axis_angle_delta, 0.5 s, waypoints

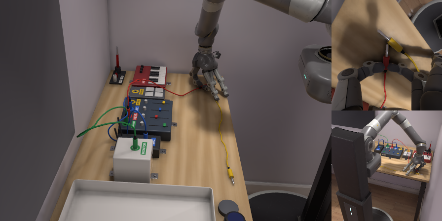R 497 -292 803, -4 3 -100, -75 65 5, 6, tips 0 -17 156, 30 118 162, 0 11 159, -30 119 161. Base. Camera 436 1127 1564, 13 -83 -54, -98 -18 4

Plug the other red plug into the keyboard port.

position: 0.0 0.0 2.2; gripper: 0.0; thumb: 0.0 2.2 -1.3; index: 0.0 -1.5 1.0; middle: 0.0 -3.3 -2.4; ring: 0.0 -1.4 0.9
base: 0.0 0.0 0.0
